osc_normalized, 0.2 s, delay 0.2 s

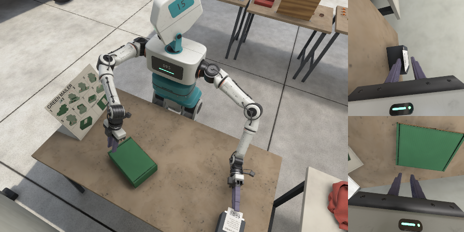R 632 -62 190, 29 -11 -95, 33 94 0, 30. L 574 645 82, 94 31 -12, 11 4 99, 36. Base. Camera 981 451 1220, -55 -25 -80, -47 88 4

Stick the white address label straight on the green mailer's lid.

[0.000, 0.000, 0.000, 0.000, 0.000, 0.000, 0.53, 0.002, -0.001, -0.001, 0.000, 0.000, 0.000, 1.00, 0.000, 0.000, 0.000]
